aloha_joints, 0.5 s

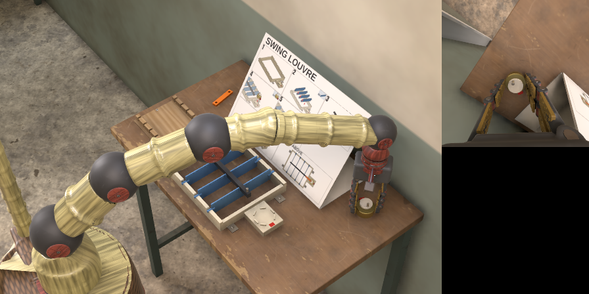R joints 16 46 15 46 0 72 -65, 790 -218 29, 0 0 -100, -76 65 0, 48. Torso joints 59. Base. Camera -43 -1093 1551, 29 61 -74, 88 -47 -4
[0.282, 0.811, 0.255, 0.809, 0.003, 1.264, -1.142, 0.36, 0.059, 0.000, 0.000, 0.000]

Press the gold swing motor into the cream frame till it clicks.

[0.292, 0.702, 0.280, 0.894, 0.003, 1.259, -0.924, 0.28, 0.060, 0.000, 0.000, 0.000]
